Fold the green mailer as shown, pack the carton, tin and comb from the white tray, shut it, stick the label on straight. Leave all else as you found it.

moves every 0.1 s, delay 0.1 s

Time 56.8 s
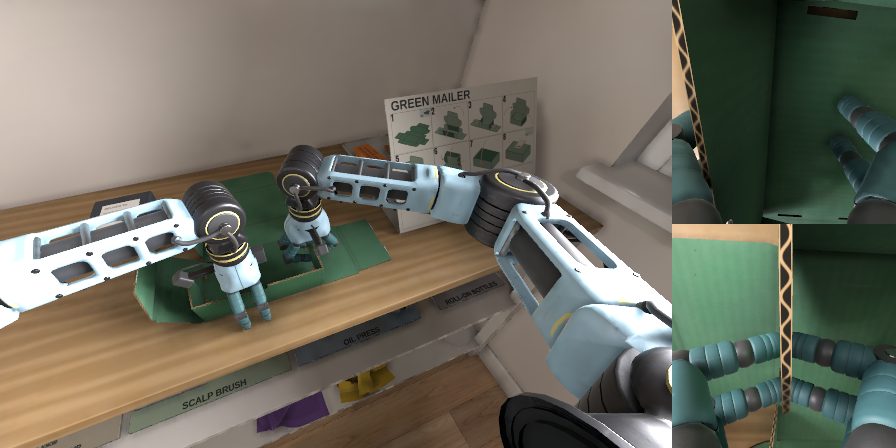C544 R482613350498600505409500458000t519494608i519508608m481506608r481496608e556560328 L455613324500600500455500589081t519548631i519451631m481451631r481548631e400550271

R498496509501500501500t500489501i500510500m500509500r500489500 Lr500502501
R496486523503501502500t500483501i500516500m500513501r500485501
R493482536504502502500t500487501i500512500m500512501r500487501
R489485543505502502500t500494500i500506500 Lm500501500r500502500
R486492545506502502500r500496500 Lt500502500
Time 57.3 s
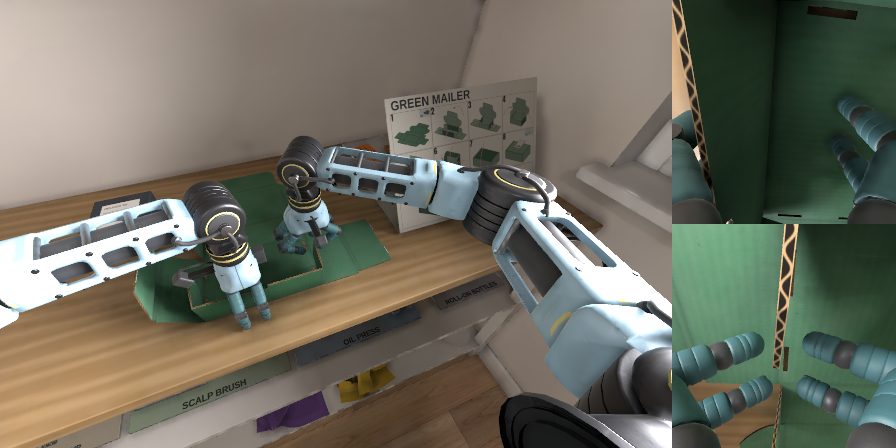C544 R481610356497600507409500459027t518478609i519521609m481519609r481482609e555558329 L455613324500600501455499589081t519548631i519451631m481453631r481548631e400550272

R484497544506502502500 Lm500501500r500503500
R484500540506502502500 Lm500500501
R486501535505502502500 Lm500499500
R489500526
hold
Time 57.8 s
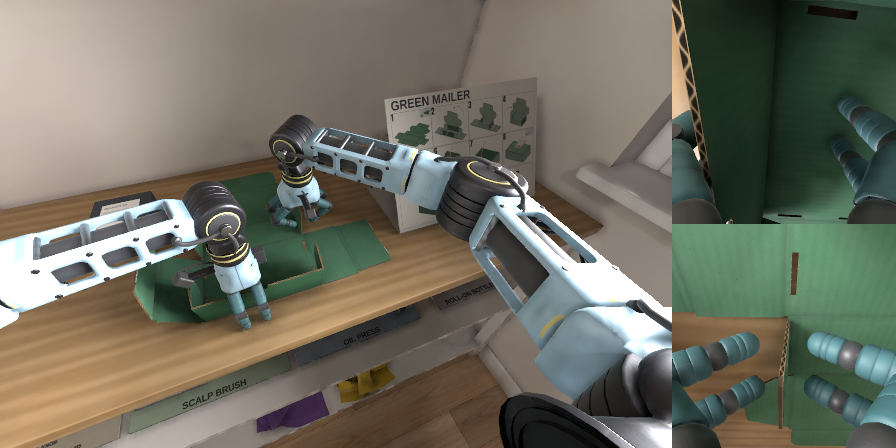C544 R475608373494599514408500461030t518477609i519523609m481522609r481478609e544556329 L455613324500600501455499589081t519548631i519451631m481451631r481548631e400550271

R497500507 Lm500501500
R499501503
R499501501501500500500 Lr500504500
R499501501 Lt500502499
Rt500505500i500495500m500495500r500505500 Li500499500
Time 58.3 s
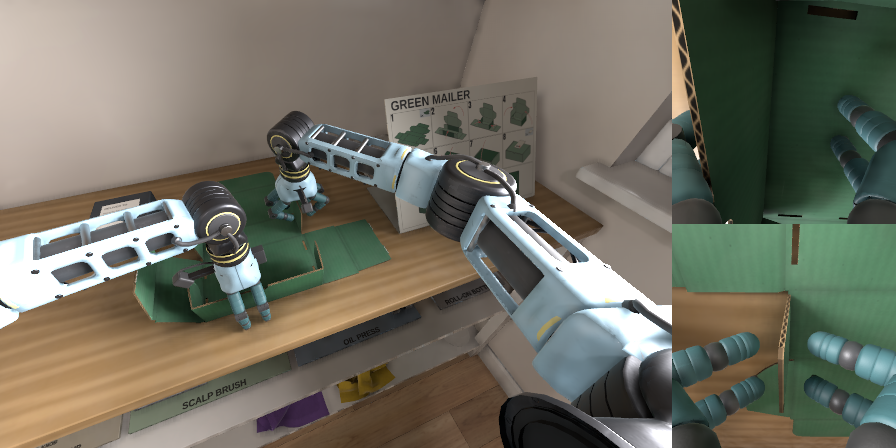C544 R473608377493599516408500462030t518477609i519523609m481522609r481478609e541556329 L455613324500600501455499589081t519548631i519451631m481451631r481548631e400550271

Lm500502501
Rt500505500m500495500
Rt500505500i500495500m500495500r500505500 L498508501t500499500
Rt500505500i500495500m500495500r500505500 Li500501500
Rt500505500m500495500r500505500
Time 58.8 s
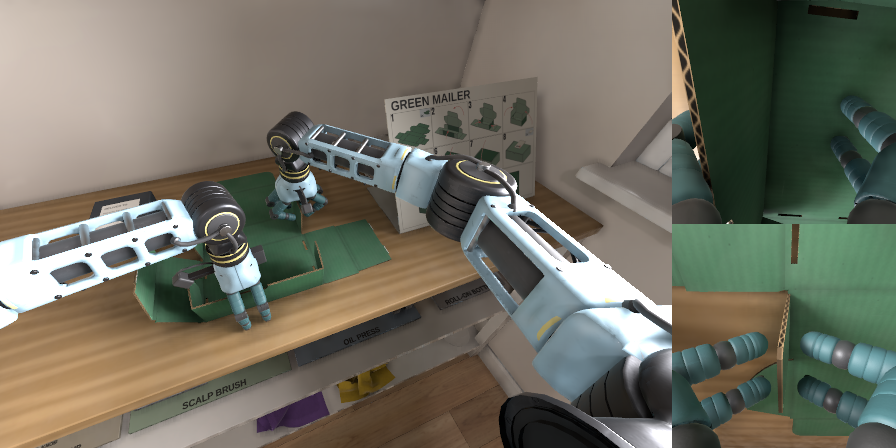C544 R473608377494598516408500462018t518483609i519518609m481517609r481483609e542556329 L456613324500600501455500589083t519550630i519451631m481451631r481548631e400550271

Rt500505500i500495500m500495500r500505500 Lm500502500
Rt500505500i500495500m500495500r500505500 L498508501497500499500t500499501
Rt500505500m500495500r500505500
Rt500505500i500495500m500495500r500505500 Lt500498501
Rt500505500i500495500m500495500r500505500
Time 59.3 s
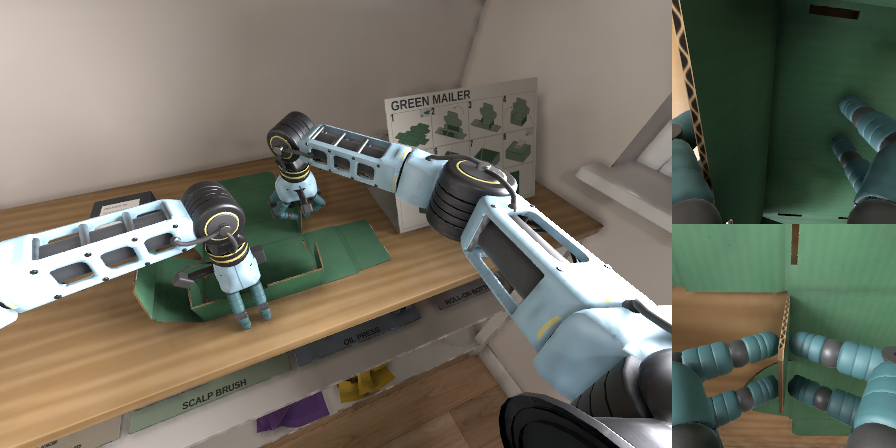C544 R473608377494598516408500462004t519491609i519511609m481510609r481490609e542556329 L455613324500600501454500589082t519549631i519451631m481452631r481548631e400550271

Rt501500500i500499500m500499500r500501500
Rt500504495i500492493m500492493r500508493
Rt500510490i500485485m500484484r500515485 Lr500505500
Rt500513487i500481479m500480478r500520478 Lm500501500
Rt500512489i500482482m500482481r500519481
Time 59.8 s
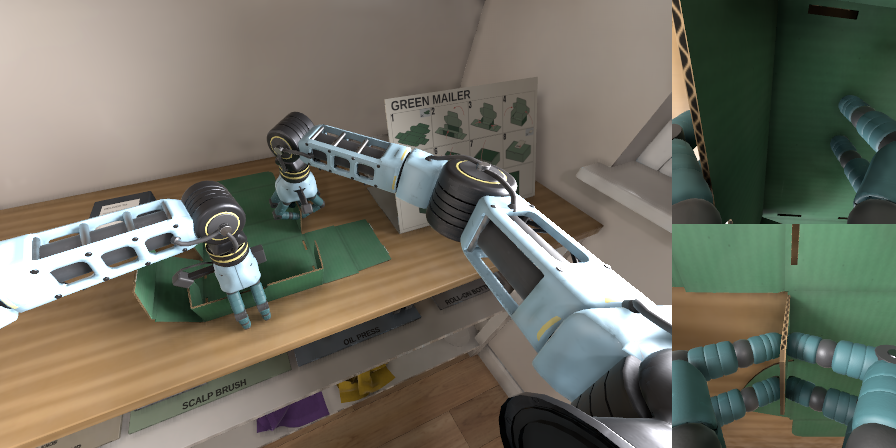C544 R473608377494598516408500462000t519494607i519507607m481506608r481493608e542556328 L455613324500600501455499589081t519549631i519451631m481452631r481548631e400550271

Rt500511490i500483483m500482482r500518482
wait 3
Lm500500501r500506500
R500498500
hold
hold
Rt500499500i500495499
Rt500484508i500512505 Lt500498500m500502500
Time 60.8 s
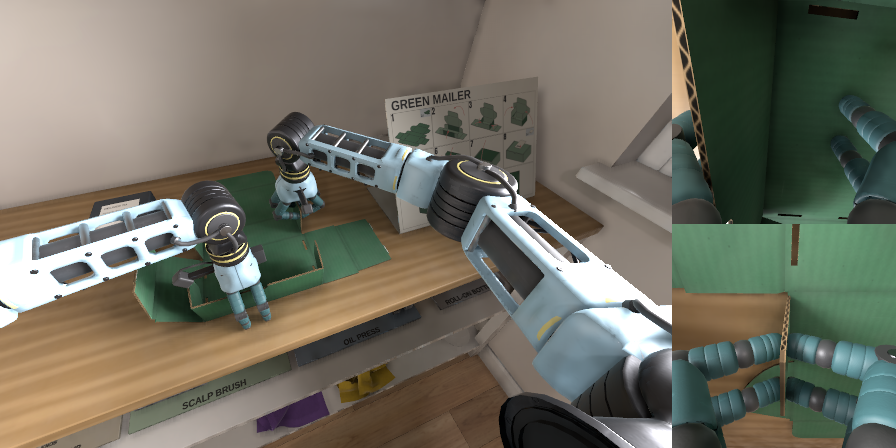C544 R473608377493598516408500462000t519495607i519507607m481506607r481494607e542556328 L456613324500600501455499589082t519549631i519451631m481450631r481548631e400550271

Rt500475512i500513507 Lt500498501
Rt500474511i500514507 Lt500497501
Rt500488509i500513506 Lm500502500
Rt500496508i500508505
Rt500498507i500505504
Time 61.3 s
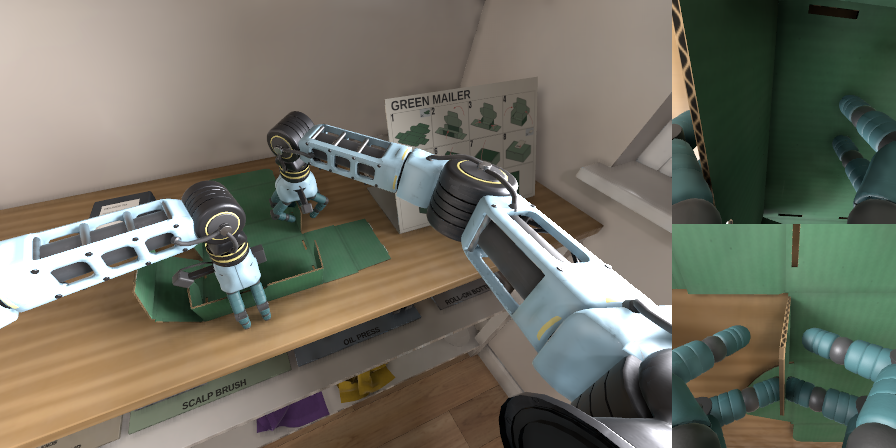C544 R473608377493598516408500462037t519468620i519521615m481506607r481494608e542556328 L455613324500600501455499589082t519549631i519451631m481451631r481550631e400550271

Ri500504504
Lr500503500
hold
hold
R501495495 Lt499496500i500500501r500502500
R503491489499500500500
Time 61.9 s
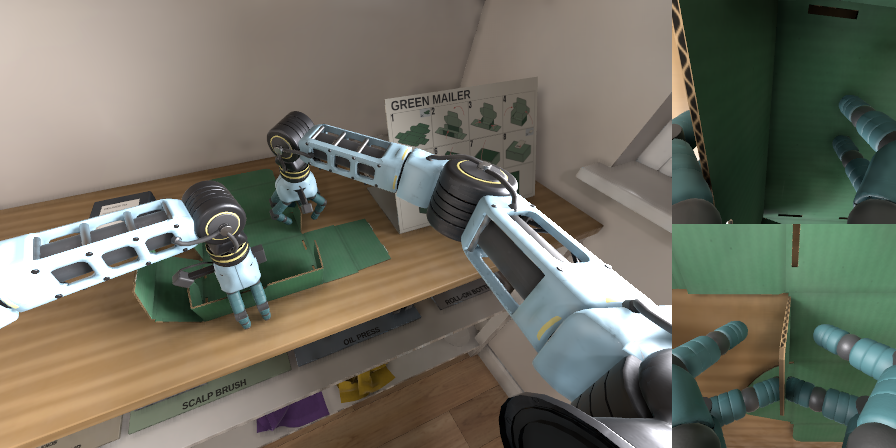C544 R473608377493598516408500462046t519466627i519528620m481506607r481494608e542556328 L455613324500600501455499589082t519549631i519451631m481452631r481550631e400550271

R506487480498500499500
R509486472497500499500 L499508499m500501500r500502500
R511488465495500498500 Li500501500
R512492461494500498500 Lt500498501
R512499461493500497500 Lt500499501i500501499
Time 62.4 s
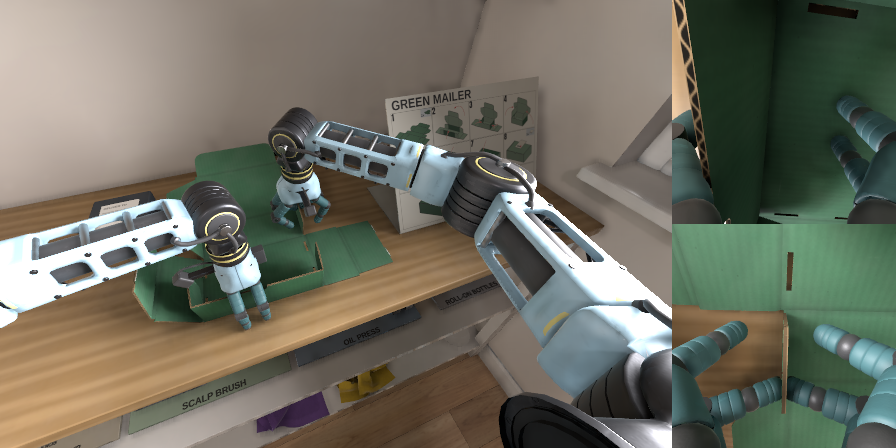C544 R476604368494599514407500462046t519466627i519528620m481506608r481494608e548555329 L456613323500600501455499589080t518547631i519451632m481452631r481548631e400550271

R512506462492500497500 Lm500500501
R511512466492500497500 Lm500499500r500504500
R509516471493500497500 Lt500499501r500504500
R507517478 Lt500500501
R505516484496500498500 Lr500504500
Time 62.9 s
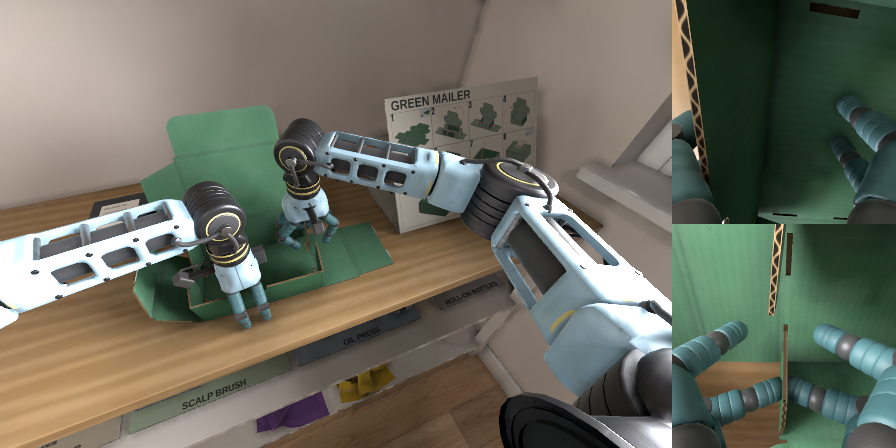C544 R481605354498600505407500462046t519466627i519528620m481506608r481494607e555557329 L456613324500600501455499589080t518548631i519452631m481451631r481548631e400550271

Lm500501500
R501508495
Li500499500
hold
R499503500 Lt501500500
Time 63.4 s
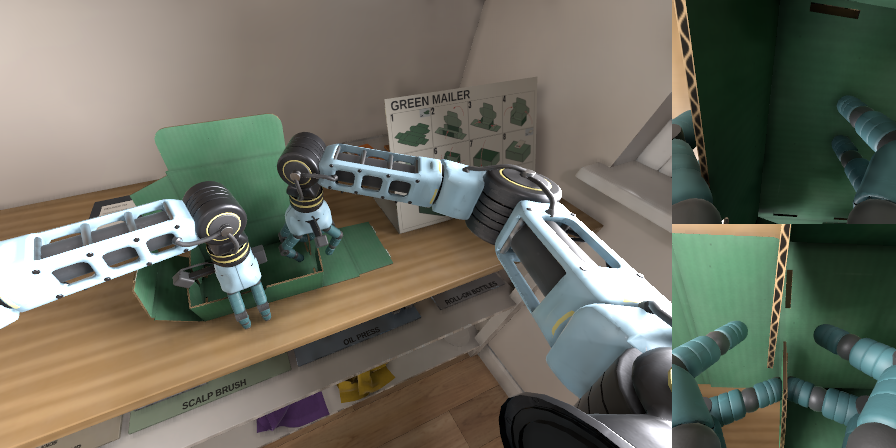C544 R483609350499600502407500463046t519466627i519528620m481506608r481494607e557559328 L455613324499600501455499589080t518548631i519452631m481451631r481549631e400550271

Lt501501500
Rt500511504i500494504
Rt500511506
Rt500516502i500491501 Lr500502500
Rt500521498i500488498 Li500501501
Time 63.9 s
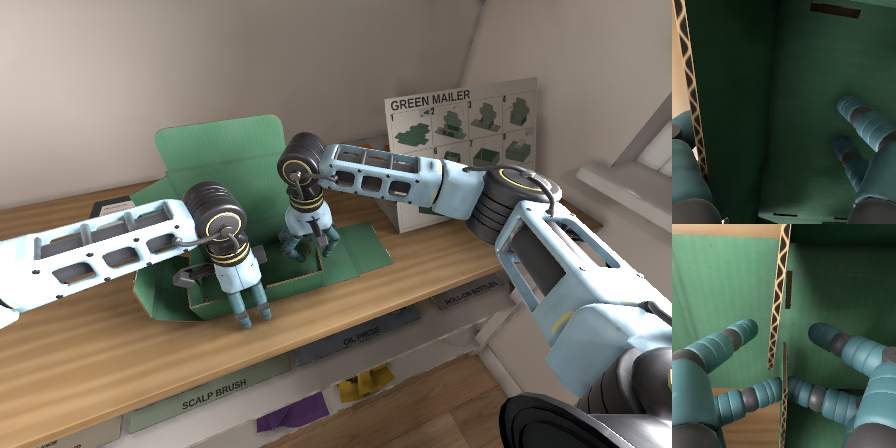C544 R483609350499600502407500463033t519475632i519524623m481506608r481494607e557559328 L456613324499600501455499589081t518548631i519451631m481451631r481550631e400550271

Rt500523495i500487497
Rt500519495i500488497 Lr500501500
Ri500489497 Lt501501501m500501501
Rt500508496i500489497
Lt501502501
Rt500506497 Lr500500499
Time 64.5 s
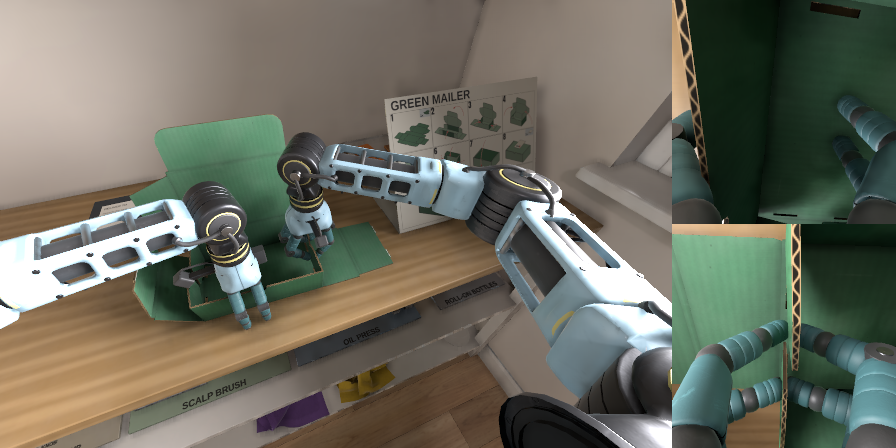C544 R483609350499600502407500463000t519497628i519512622m481506608r481494607e557559328 L456613324499600501455499589081t519548631i519451632m481451631r481550631e400550271

Rt500510494 Lt501502500i500501500r500499500
Rt500514491
Rt500519488 Lm500500499
Rt499522485 Lt501503500r500499500
Rt499524482 Li500500499
Rt500524481i500487495
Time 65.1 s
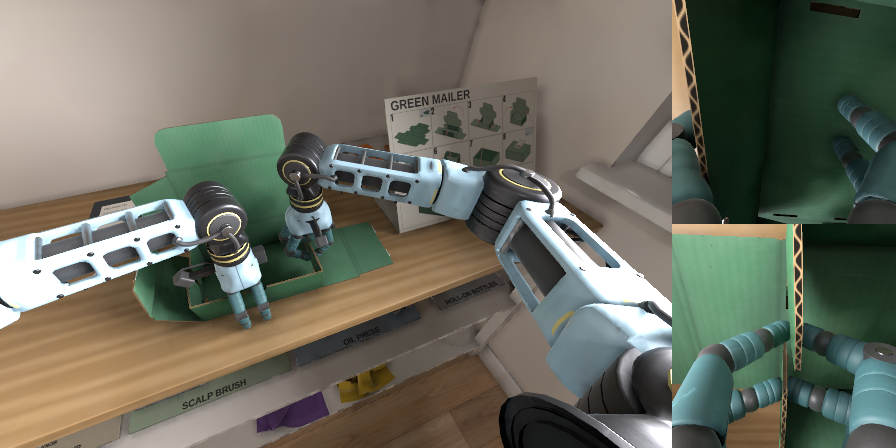C544 R483609350499600502407500462000t519500627i519513623m481506608r481494607e556559328 L456613324499600501455499589080t519548631i519452631m481452631r481550631e400550271

Lr500498500
hold
Lr500498501
hold
L497502499t501504501r500498501
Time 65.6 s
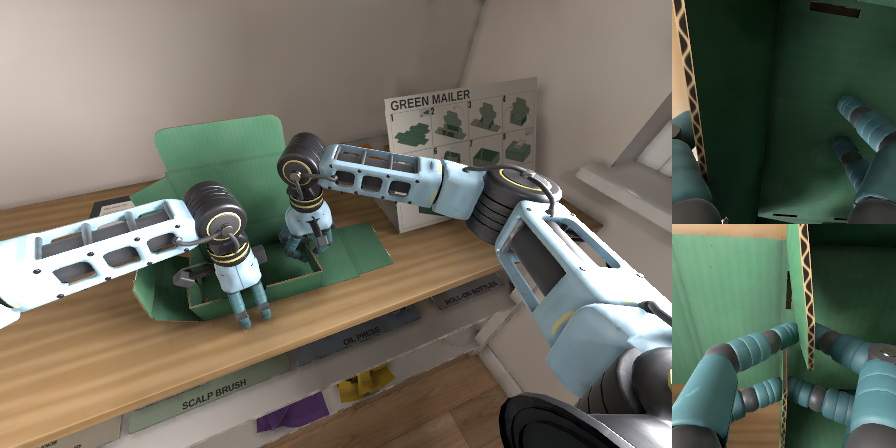C544 R483609350499600502407500462000t518505625i519518625m481506608r481494607e556559328 L455613324499600501455499589080t519548631i519451630m481452631r481549631e400550271

L497478498497498498500i500500501
L496451498498497499500m500499501r500497501
L494427498500495499500t500499500r500499500
L489423498501492500500t499497499r500501499
L478436499500480498500
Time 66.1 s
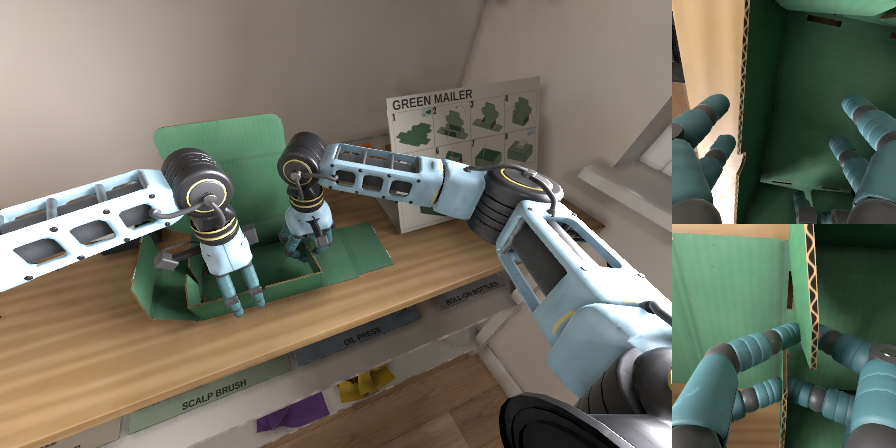C544 R483608349499600502407500462000t518506624i519519625m481506608r481494607e558558327 L454598323500600500451500587083t519551632i519451631m481451631r481547632e400544269

L468452500499467496500m500501500r500501500
L459466500499457494500
L454473500499453493500
L452479500499452493500
L451484500498453493500
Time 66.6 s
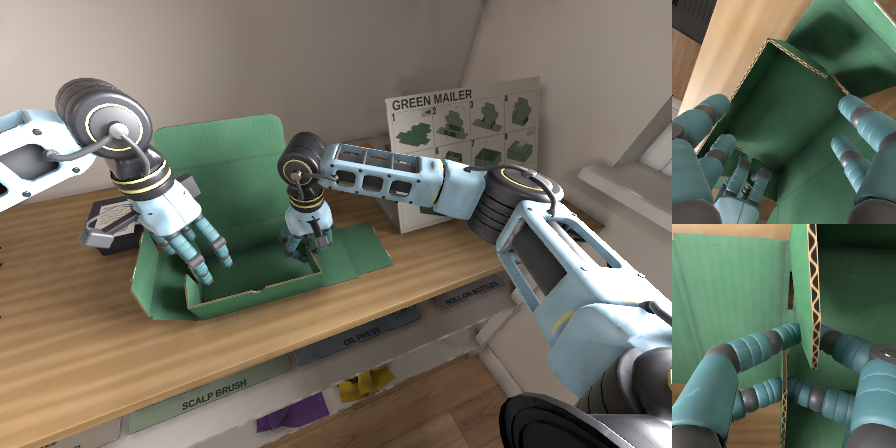C544 R483609349499600502407500462000t518507624i519519625m481506608r481494607e558558327 L440580323507600502415505552081t519549631i519451631m481451632r481549631e393537262

L452491501497453491500
L453496500496453490500
L453501500496453489500
L456503500496457489500
L469503500497471492500e490503483
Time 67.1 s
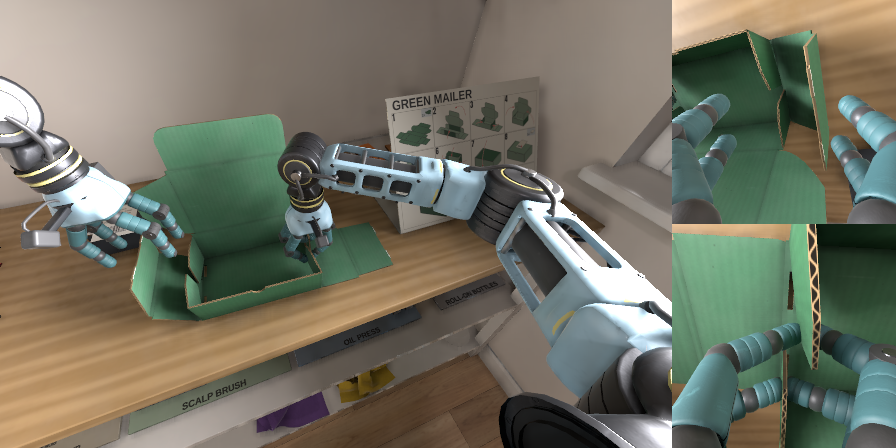C544 R483609349499600502407500462000t518507624i519520625m481506608r481494607e558558327 L420577323519598506403520485081t519549631i519451631m481451632r481549631e384538251

Re497497501 L485502499499485496500
L496500499
hold
hold
L496501499500500499500t500498501
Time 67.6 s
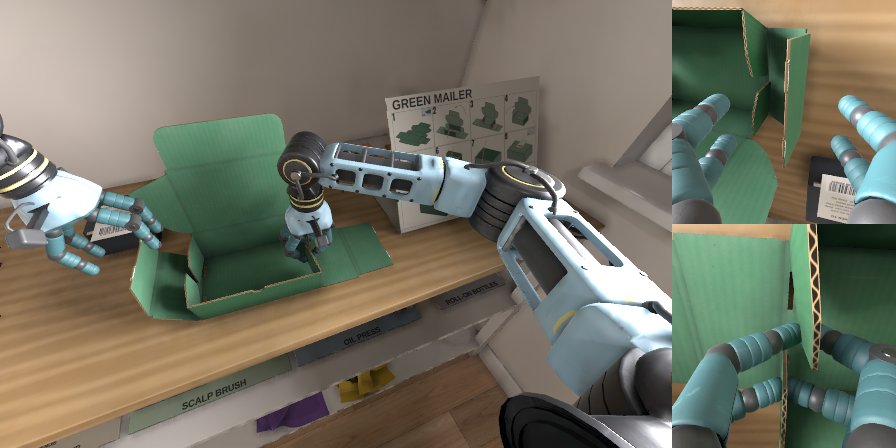C544 R483608349499600502407500462000t518507623i519520625m481506608r481494607e558557328 L414577323523597509409525467081t519549631i519451631m481451632r481549631e381538246

L476509495501501496500t500491493i500510490m500509491r500490490
L456521490503502491500t500487487i500511488m500510489r500489488
L455541489506502482500t500489488i500513487m500513487r500488487
L469555492509501475500t500495492i500506492m500506492r500494492
L497551500511500470500t500496495i500506494m500506493r500494494
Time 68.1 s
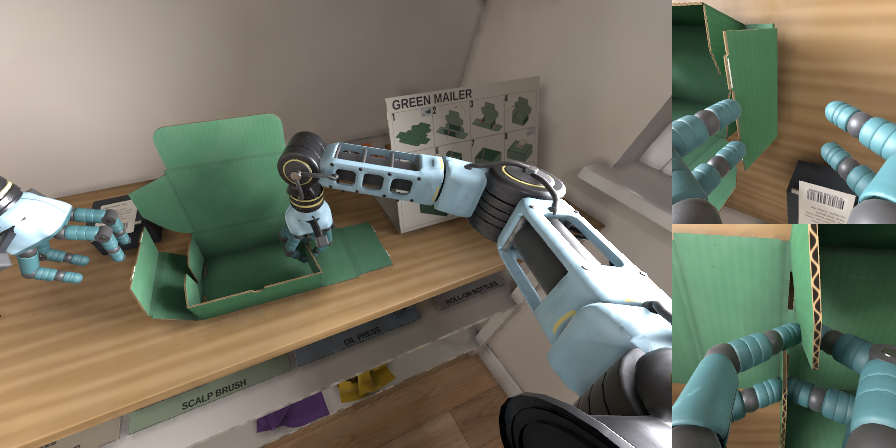C544 R483608349499600502407500462000t518507623i519520625m481506608r481494607e558557328 L403586321536592512413538470055t519535619i519464620m481463621r481537620e378543240

L521537507512499467500t500495498i500508498m500508498r500492498
L538520513511499467500t500499499i500501499m500501499r500499499
L546510515511499468500t500500499i500500499m500501499r500500499
L549506516510500471500
L549506515508500476500
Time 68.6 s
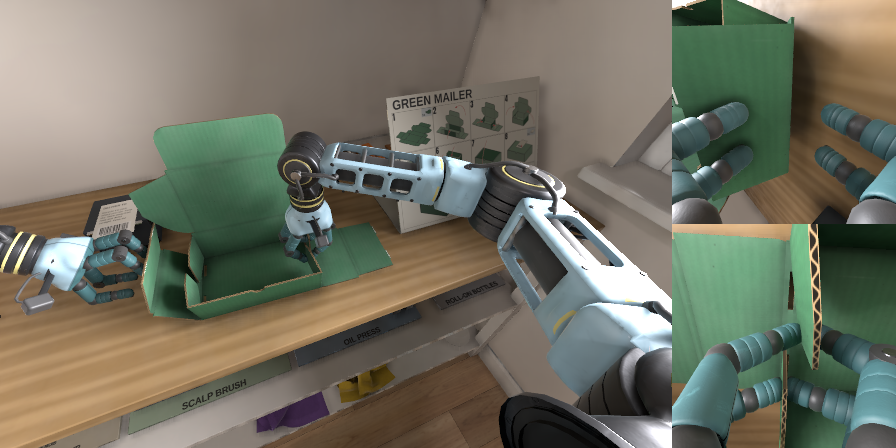C544 R483608349499600502407500462000t518507623i519520625m481506607r481494607e558557328 L414598325573564525440577479048t519532616i519468616m481468617r481532616e377557235

R501503500 L544504513502500495500m500499499
R501504500 L537502510495500514500
R501505500 L531502509491500528500e507473527
R501506500 L527503508490500533500
L522506508490499533500
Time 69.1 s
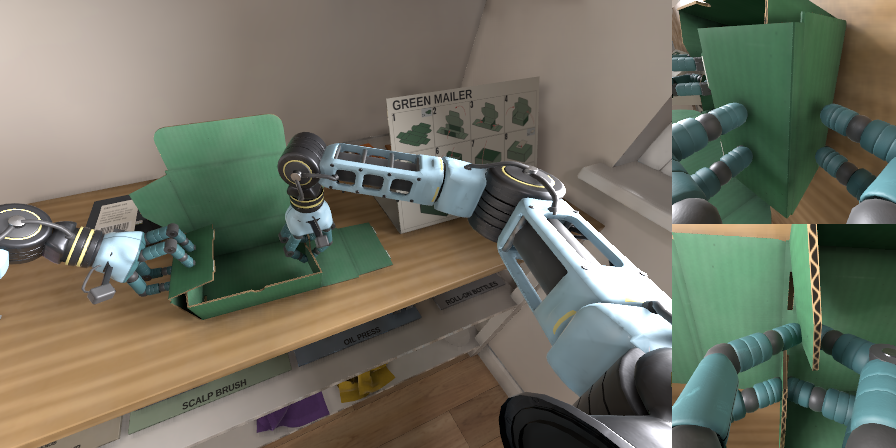C544 R483609349499600502407500462000t518507623i519520625m481506607r481494607e558557328 L430600331569569523435573478048t519532615i519468616m481468615r481532616e379559241

L518509506491499529500
L513510505494499520500
L507512502497500510500
R500505500 L502514501499500501500t500501501
L500516500501500496500
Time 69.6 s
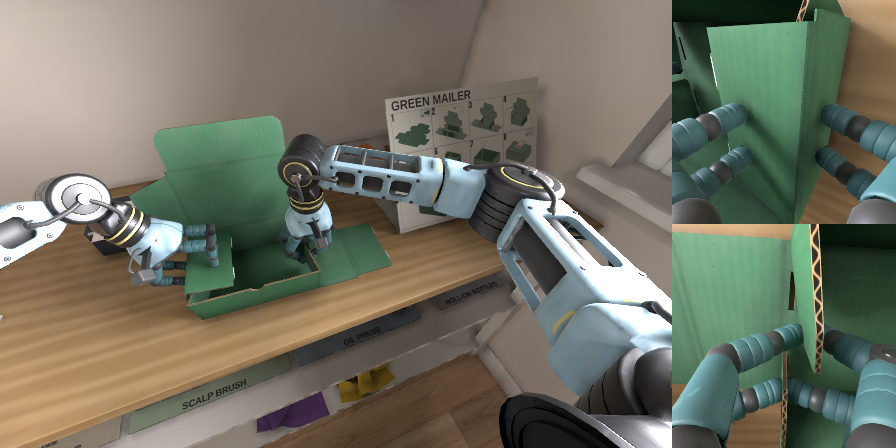C544 R483609350498600503407500463000t518508623i519521626m481506607r481494606e557558328 L435602333545588516417548472048t519532615i519468616m481468615r481532616e383550253

L500516500
hold
L500515500
hold
Lt500499500
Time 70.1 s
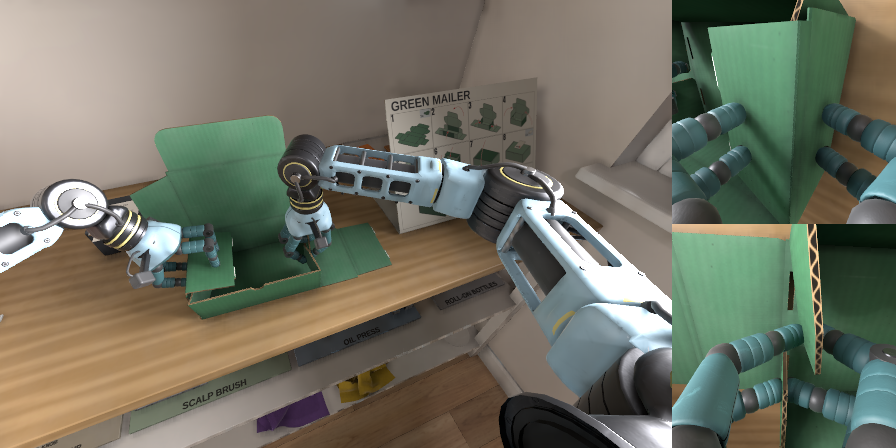C543 R483609350498600503407500463000t518508623i519521626m481506607r481494606e557558329 L435603334550585518420553473050t519533616i519467616m481467616r481532616e383552252

L500514500498500502500i500501499
Li500502499
Lt500499499
hold
L500516500498500505500t500496499i500506498m500506498r500494498
L501519500496500509500i500507498m500507498
L501522499495500514500
L500526499494500517500
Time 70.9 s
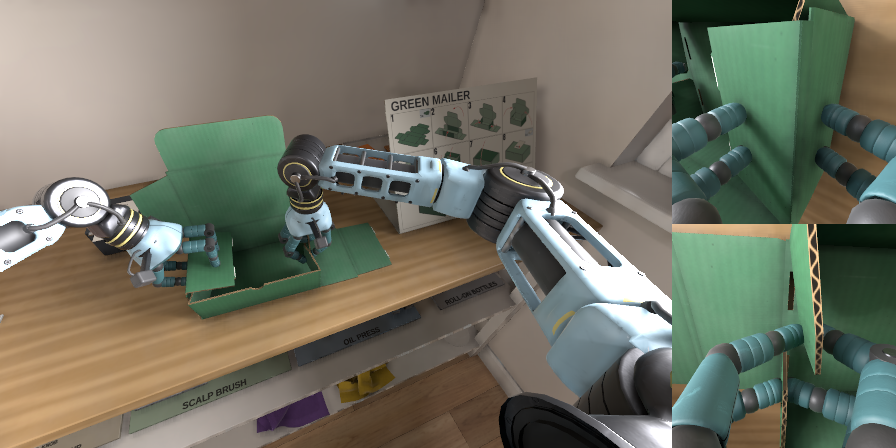C543 R483609351498600503407500463000t518508622i519521626m481506607r481494606e557558329 L435603334547587517418550472048t519532616i519468616m481468615r481531615e383551253

R500501502500500500500 L500501502500500500500
L499502502501500498500
hold
L500502501500500501500
hold
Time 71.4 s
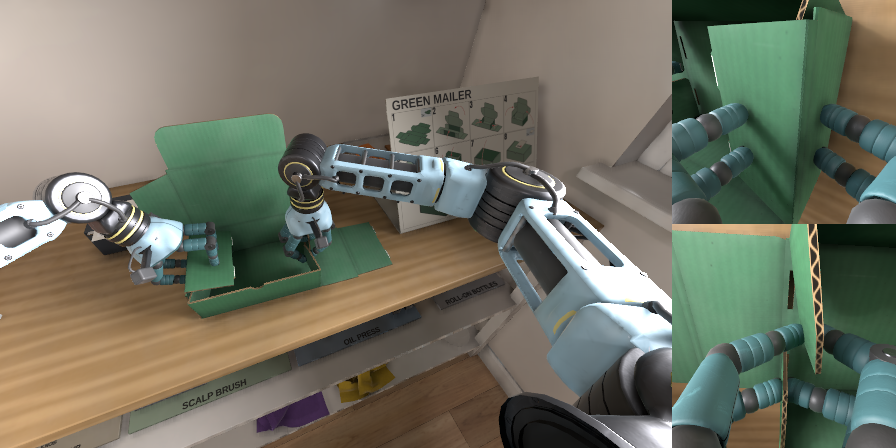C544 R483609350498600504407500463000t518509622i519521626m481506607r481494606e558557328 L435602334545588517417548472046t519531615i519468615m481469615r481530615e384550253

hold
R500502500
R500503500503500500500
R500504500506500502500
R500505500510500503500
R500506501512500504500
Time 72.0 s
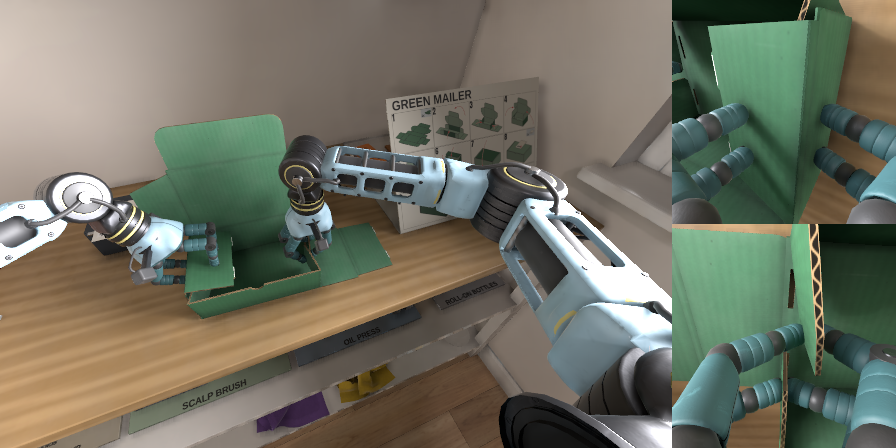C544 R483609350497600507407500463000t518509622i519522626m481506607r481494606e559558328 L435602334545588516417548472046t519531615i519469615m481469615r481530615e384550253

R500507501513500504500
R500507501514500504500
R500508501513500503500
R500507501511500503500 Li500501500m500501500
hold
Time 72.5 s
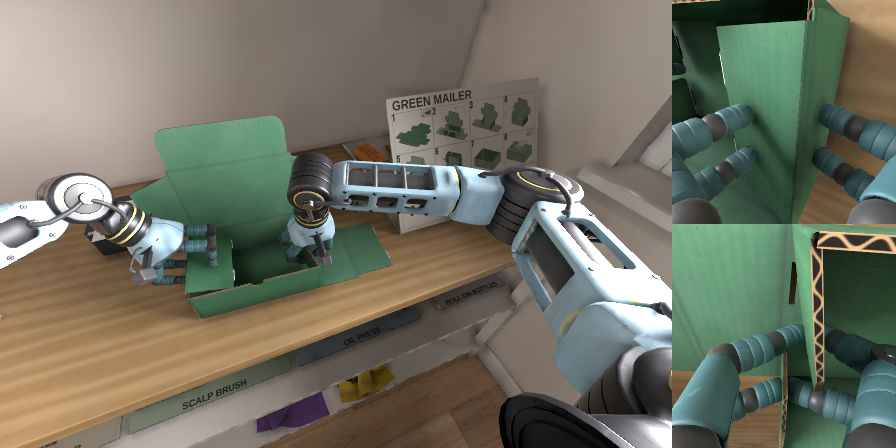C544 R483610351491596525407501463000t518510621i519523627m481506607r481494607e564558327 L435603334544588516417547471042t519530615i519472615m481473614r481529614e384550253

hold
R500505501t500492505
Rt501485509
Rt501479511
Rt502484507i500489495
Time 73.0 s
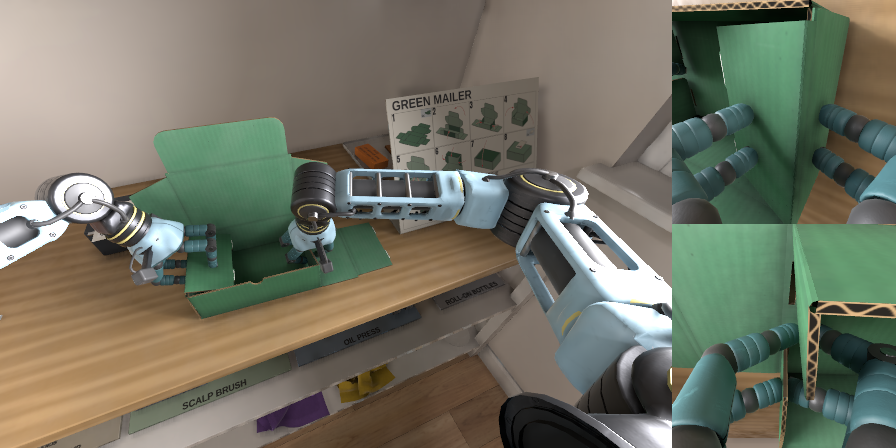C544 R483611351489595530407501463000t518501626i519516625m481506607r481494606e565559327 L435603334544588516416547471042t519530615i519472615m481473614r481529614e384550253

Rt501497502i500499500
Rt501507498i500494497
Rt501504499i500494499
Rt500481500i500510505
Rt500478502i500516506
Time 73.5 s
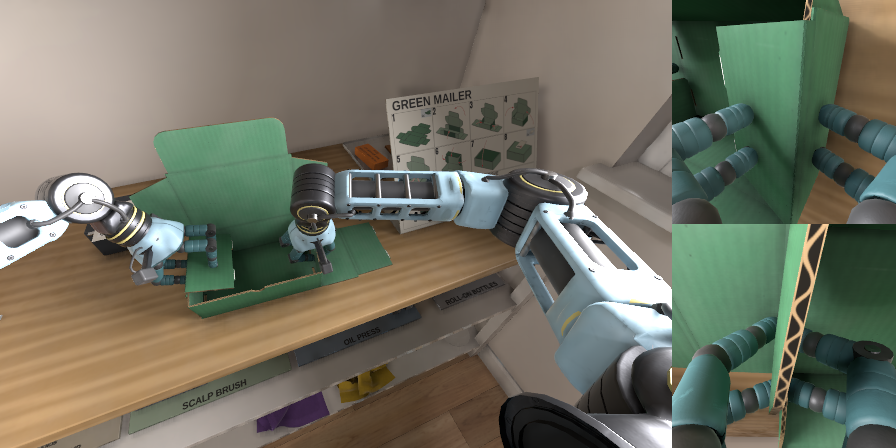C544 R483611351489595531407501463000t520492632i519504620m481506607r481494606e565559327 L435603334544588516417547471042t519530615i519472615m481473614r481529614e384550253

Rt499476501i500516506
Rt499473499i500517505
Rt498472497i500518503
Rt499474495i500515503
Rt500493498i500511502
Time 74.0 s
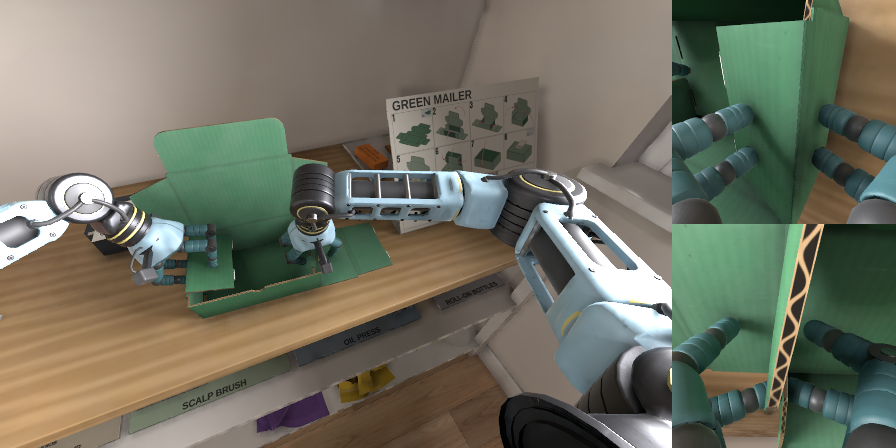C544 R483611351489595531407501463055t519454632i519525628m481506607r481494606e565559327 L435603334544588516417547471042t519530615i519472615m481473614r481529614e384550253

hold
hold
hold
R501503501499500499500
R501502500494500498500 L502501500
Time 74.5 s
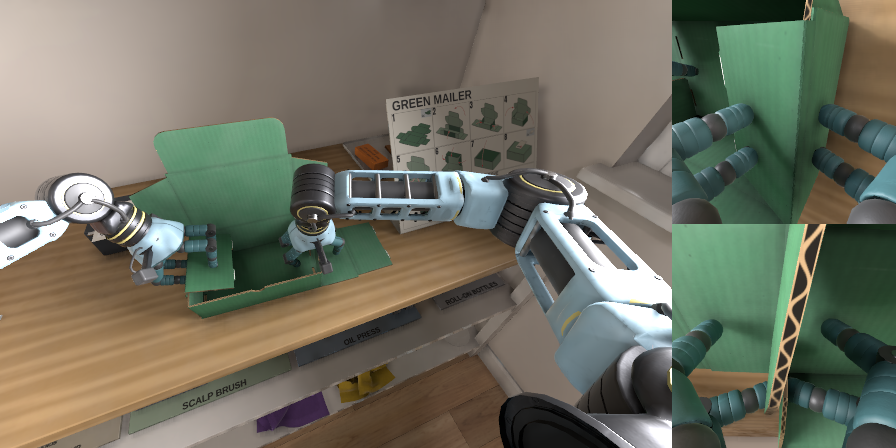C544 R483611351489595531407501463073t519447630i519535630m481506607r481494606e565559327 L435603334544588516417547471042t519530615i519472615m481473614r481529614e384550253

R501501500489500496500 L502502500
R501500499484500495500
R501499499482500494500
R501498498483500495500 Lr500497500
R501498498485500496500
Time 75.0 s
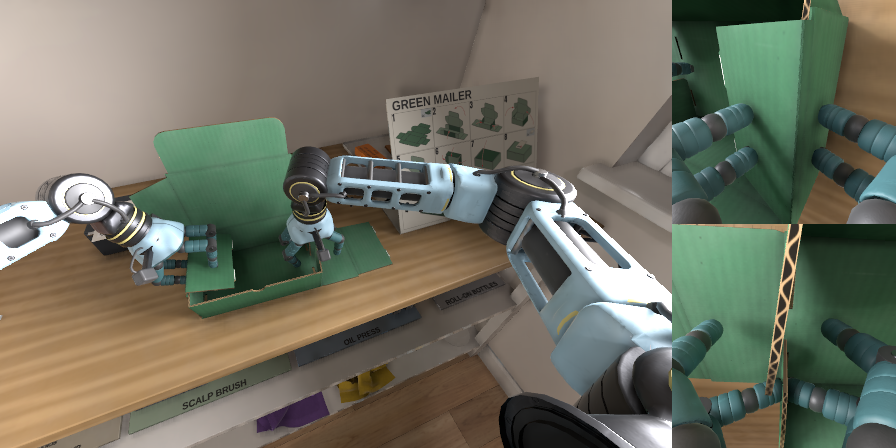C544 R483610350495599514407501463073t519447630i519536630m481506607r481494606e562558327 L435603334544588516417547471041t519530615i519472615m481472614r481529614e384550253

R501499498490500497500
hold
hold
Lr500498500
hold
hold
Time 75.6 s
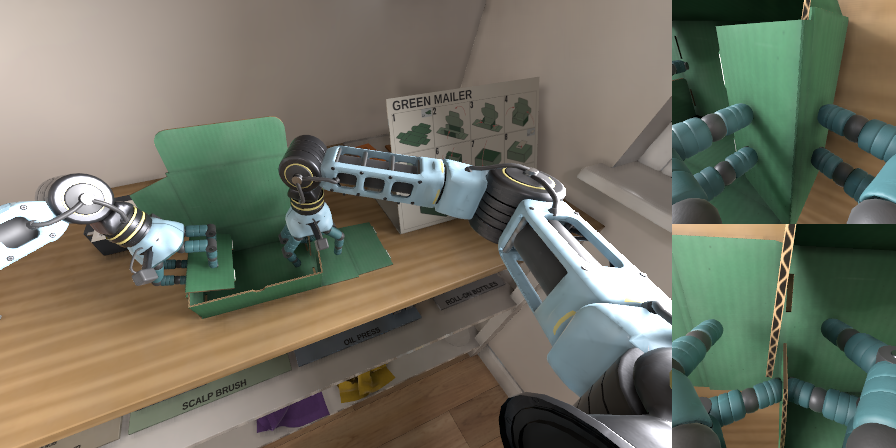C544 R483609349498600503407500463073t519447630i519536630m481506607r481494606e558558328 L435603333544588516417547471041t519529615i519472615m481472615r481528614e384550252

Rt500520501i500489501
Rt500526502i500486499
Rt500526500i500482496
Rt500524498i500482495
Rt500523497i500483494
Rt500521496i500484493
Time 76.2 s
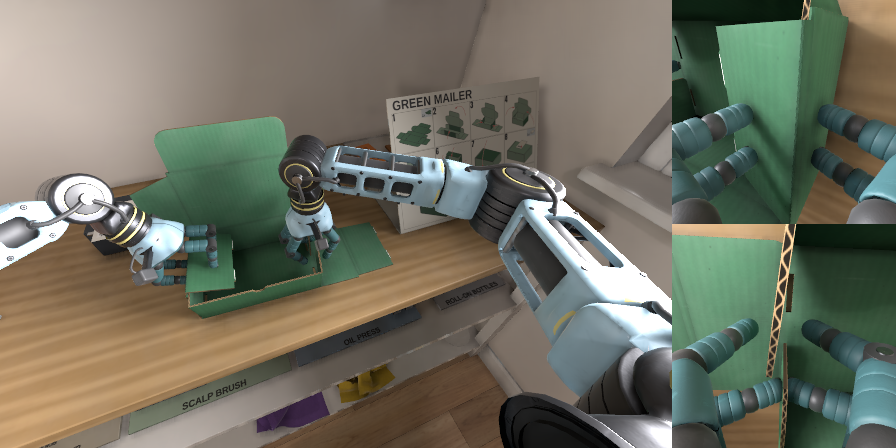C544 R483609349498600503407500463025t519477631i519518628m481506607r481494606e558558328 L435603333544588516417547471041t519529615i519472615m481472615r481528614e384550252

Rt500518495i500484492
Rt500513496i500485491
Rt499520492i500485491
hold
hold
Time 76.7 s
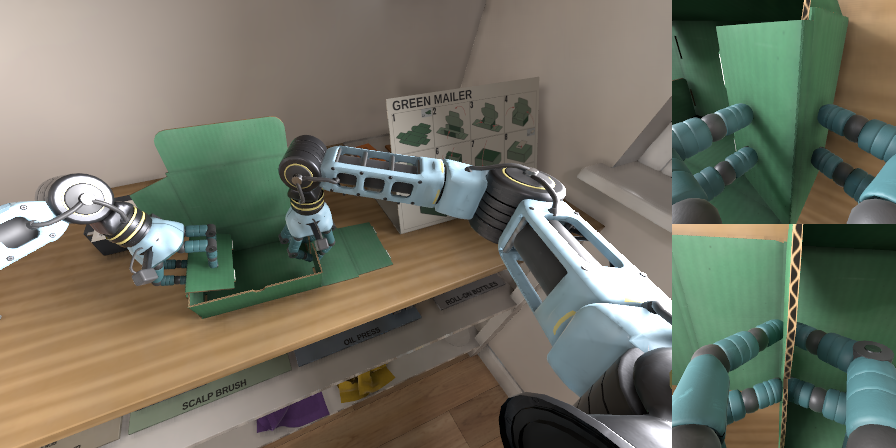C544 R483609349498600503407500463000t519495629i519508624m481506607r481494606e558558328 L435603333544588516417547471041t519529615i519472615m481472615r481528614e384550252

Rt500516492i500482489
Rt500515492i500481489
L501499499i500501500m500501500r500499500
L500496499499501499500t500501500i500501500m500501500r500501500
L496494498501501495500t500504503i500496503m500496503r500504503
L490493497503501486500
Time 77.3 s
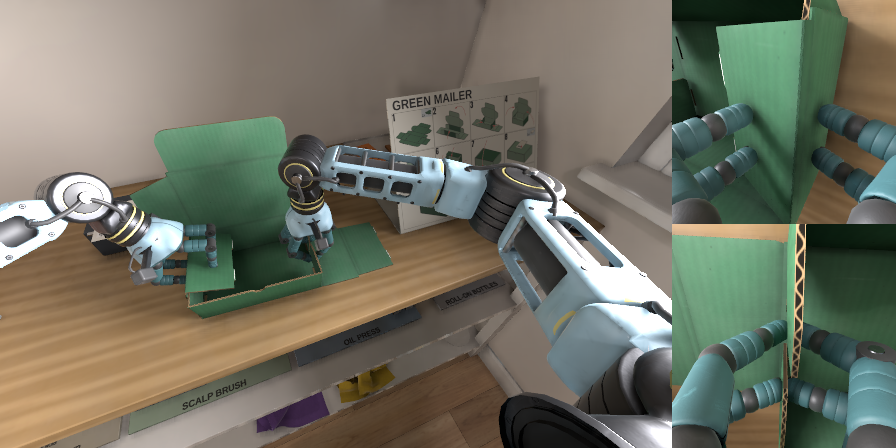C544 R483609349499600503407500463000t518498630i519511625m481506607r481494607e558558328 L435602333545588516417547472042t519530615i519472615m481472615r481529615e384550252

R500502499 L484494494507500478500
L479495493509500471500
L477496492511500467500
L476498492511500466500
L471497491
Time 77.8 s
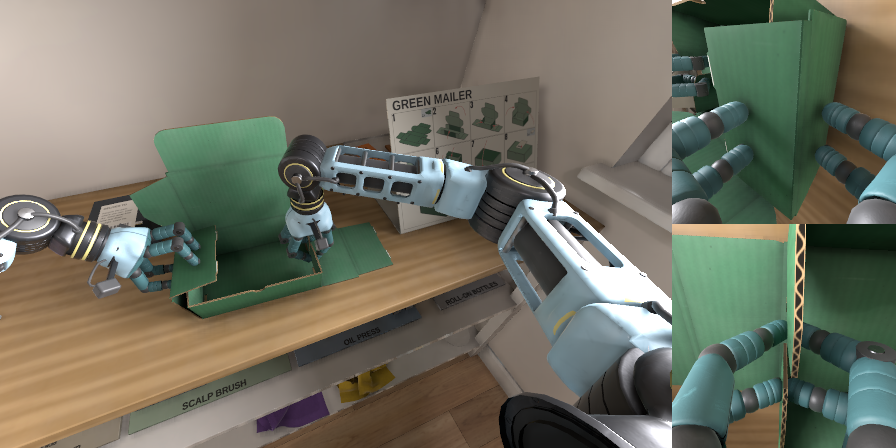C544 R483609349498600503407500463000t518498630i519511625m481506607r481494607e558558328 L429600331572565523438576479049t519533618i519468618m481468617r481532617e380557243

L464494488501499499500
L455491485495500518500m500500501
L450490483491500529500
L453482484489501535500
L463465487488502539500i500499500m500499500r500501501
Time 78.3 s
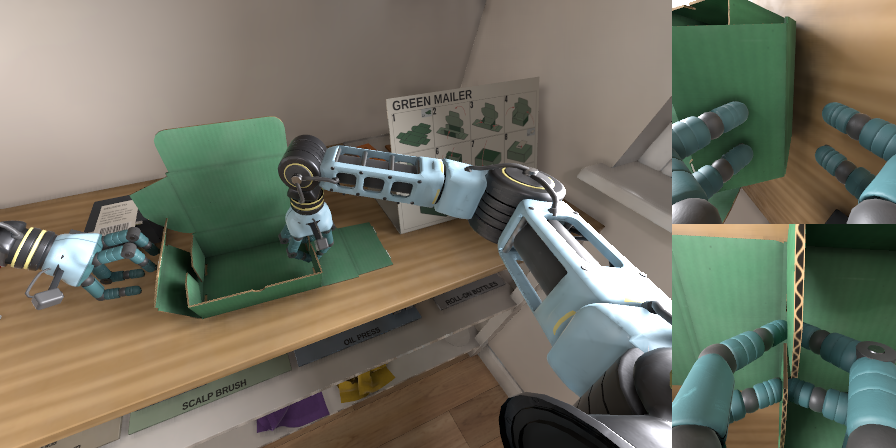C544 R483609349498600503407500463000t518498630i519511625m481506607r481494606e558558328 L412597326566572522432570477049t519533618i519468618m481468618r481532617e377557237

L487450492491507541500t500501500i500498500m500498499r500502500
L517443499495517540500r500502500
L539449501499527535500i500498500m500498500
L548463501501536527500t500501500e524469538
L549478498502541519500m500499500e522477531
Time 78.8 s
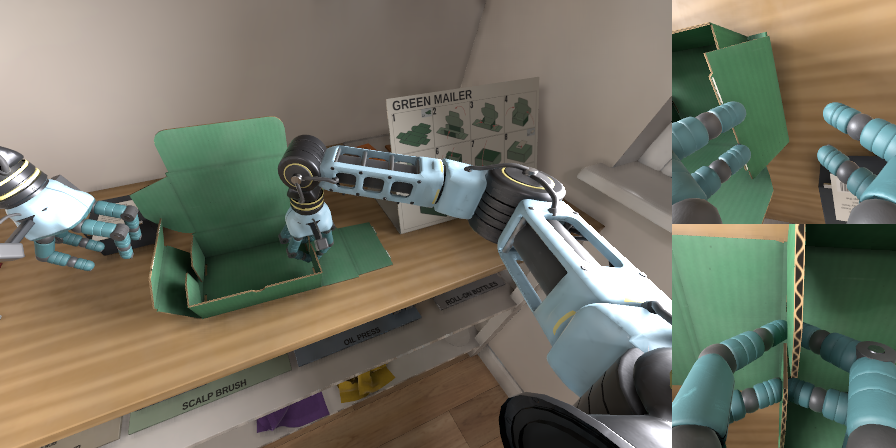C544 R483609349499600503407500463000t518498630i519511625m481506607r481494606e558558328 L412579323522597506403523492052t519534618i519466618m481466618r481534617e380541245

L546490496501544513500i500499500
L545497494501546511500
L544500494501546509500
L547505493501547508500
L553511491501546506500
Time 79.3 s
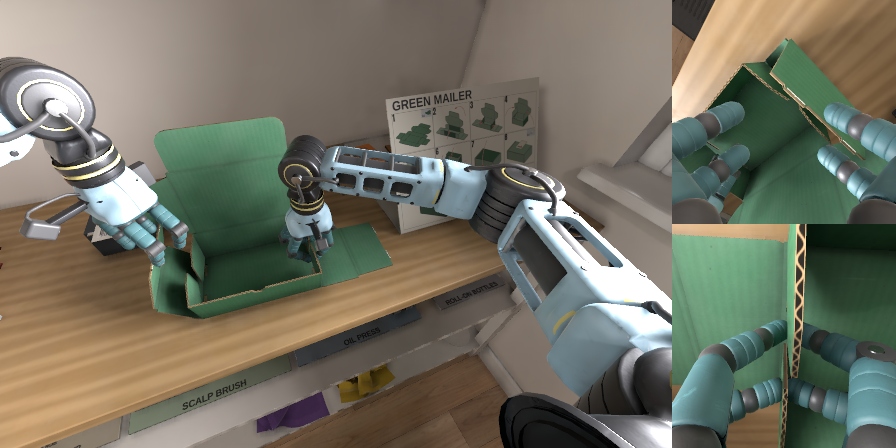C544 R483610349499600503407500463000t518498630i519511625m481506607r481494606e558558328 L431576322504600500415504553053t519535618i519465618m481465618r481534617e389535256

L560520489501546504500
L566528487500546502500
L557527488500538500500
L536518492500524499500
hold
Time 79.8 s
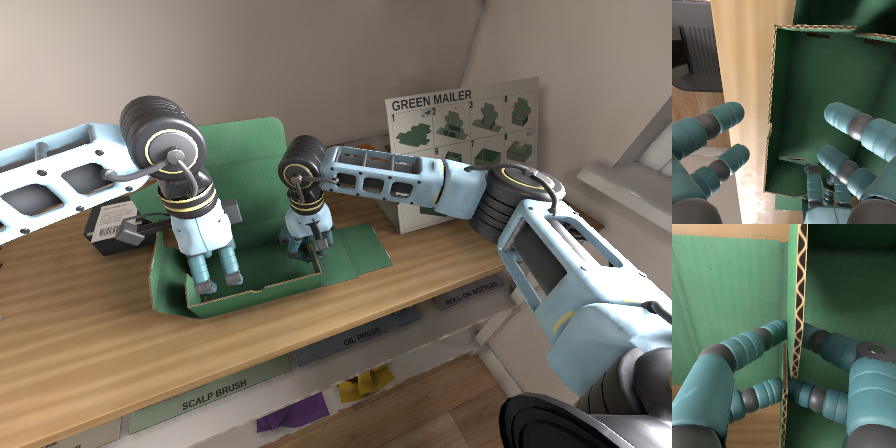C544 R483610349498600503407500463000t518498630i519511625m481506607r481494606e558558327 L454585318498600500463500593053t519535618i519465618m481465618r481534617e398537267

L504502498
hold
hold
L500505499499500500500t500505505i500494508m500494508r500506508
L499510499t500515513i500483514m500483514r500517514
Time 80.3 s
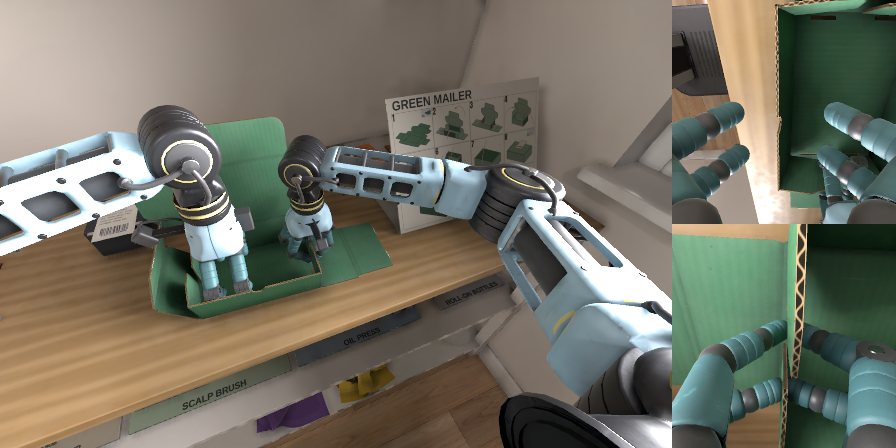C544 R483610349498600503407500463000t518498630i519511625m481506607r481494606e558558328 L457586318499600500468500595054t519535618i519465618m481465618r481535618e399538268

L499515500498500500500t500529512i500470512m500470512r500530512
L499516500i500476507
L499517501499499499500i500484501
L499517501t500505500r500506500
L499516501
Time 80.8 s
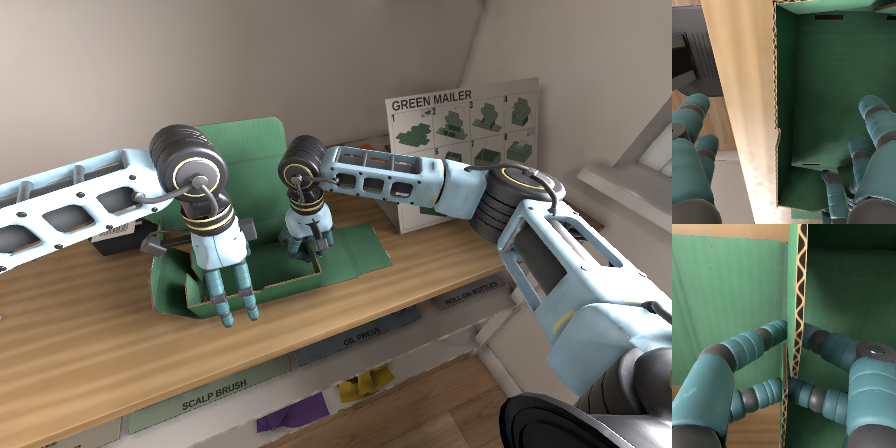C544 R483610349498600503407500463000t518498630i519511625m481506607r481494606e558558328 L457593318500600497468502595112t519565631i519435631m481435631r481565631e399540269

L499516502500500500500
L498517502
L499517502
L499516502
L499516502
